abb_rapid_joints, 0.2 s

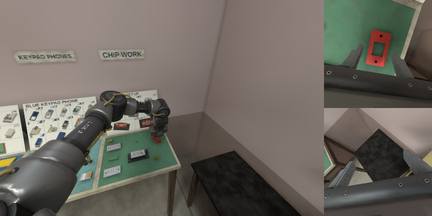R joints 96 87 -67 133 -68 -3 -48, 478 -417 292, 71 25 -66, 19 -97 -16, 110. L joints 93 24 -113 72 -71 -12 3, 667 313 39, 26 25 -93, 69 -72 0, 66. Torso joints 692. Base. Camera 133 37 610, 79 35 -50, 41 -91 0
T_ROB_R: MoveAbsJ [95.7,86.6,-66.8,132.6,-68.1,-3.1,-48.2], vmax, fine, tool0;
T_ROB_R: g_MoveTo 110.0;
T_ROB_L: MoveAbsJ [93.2,23.9,-112.9,71.8,-71.4,-12.0,2.7], vmax, fine, tool0;
T_ROB_L: g_MoveTo 66.3;
Set_torso [691.9];
Set_base [0.0,0.0,0.0];

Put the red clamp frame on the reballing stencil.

T_ROB_R: MoveAbsJ [95.7,86.5,-66.8,132.6,-68.1,-3.1,-48.2], vmax, fine, tool0;
T_ROB_L: MoveAbsJ [91.5,23.5,-113.2,68.8,-69.3,-11.9,1.0], vmax, fine, tool0;
T_ROB_L: g_MoveTo 57.3;
